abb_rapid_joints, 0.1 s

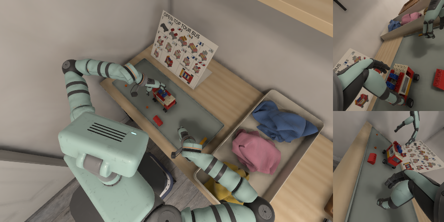R joints 87 60 -74 138 73 -68 69, 395 -34 79, 2 3 -100, 56 83 3, 38, tips 13 14 105, 20 64 105, 5 65 105. L joints 60 90 -32 134 103 -73 54, 453 215 166, -1 -3 -100, -85 53 0, 74, tips 13 4 104, 20 -82 105, 5 -82 105. Torso joints 154. Base. Camera 227 -146 897, 24 31 -92, 72 -69 -4
T_ROB_R: MoveAbsJ [86.8,60.2,-73.7,138.1,72.6,-67.7,68.8], vmax, fine, tool0;
T_ROB_R: g_MoveTo 38.1;
T_ROB_R: Set_thumb [12.8,14.0,104.6];
T_ROB_R: Set_index [19.6,64.2,105.5];
T_ROB_R: Set_middle [5.5,65.1,105.4];
T_ROB_L: MoveAbsJ [60.3,90.2,-31.8,133.7,103.4,-73.1,54.0], vmax, fine, tool0;
T_ROB_L: g_MoveTo 73.8;
T_ROB_L: Set_thumb [12.6,4.1,104.2];
T_ROB_L: Set_index [20.1,-82.3,105.4];
T_ROB_L: Set_middle [4.9,-82.3,104.9];
Set_torso [153.6];
Set_base [0.0,0.0,0.0];

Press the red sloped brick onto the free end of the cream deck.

T_ROB_R: MoveAbsJ [83.5,61.5,-74.6,137.3,70.8,-63.3,61.1], vmax, fine, tool0;
T_ROB_R: g_MoveTo 38.4;
T_ROB_R: Set_thumb [13.2,13.4,104.7];
T_ROB_R: Set_index [20.0,64.4,105.5];
T_ROB_R: Set_middle [5.5,64.7,105.8];
T_ROB_L: MoveAbsJ [59.4,88.5,-31.1,135.2,106.0,-71.6,45.6], vmax, fine, tool0;
T_ROB_L: Set_thumb [12.7,4.2,104.2];
T_ROB_L: Set_index [20.5,-82.8,105.3];
T_ROB_L: Set_middle [4.8,-82.5,104.9];
